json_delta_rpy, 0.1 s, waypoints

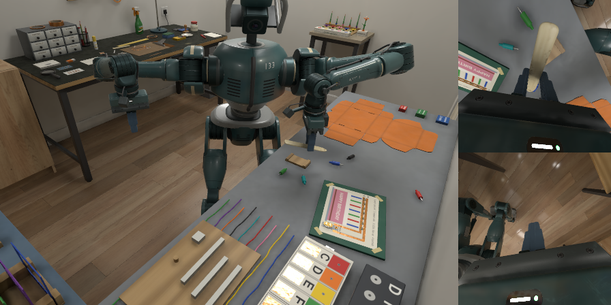R 306 -399 134, 0 0 -100, 34 -94 0, 0. L 344 183 96, 0 8 -100, -100 9 1, 23. Base. Camera 1166 -132 635, -82 5 -57, 4 100 3

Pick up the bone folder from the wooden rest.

{"right": {"position": {"x": 0.1, "y": 0.6, "z": -0.4}, "rotation": {"roll": 0.1, "pitch": -0.2, "yaw": 0.3}}, "left": {"position": {"x": 9.8, "y": 2.6, "z": 1.8}, "rotation": {"roll": -1.6, "pitch": 0.1, "yaw": 5.2}, "grip": 0.00}, "base": {"forward": -0.2, "left": 0.3, "turn_left": 0.0}}
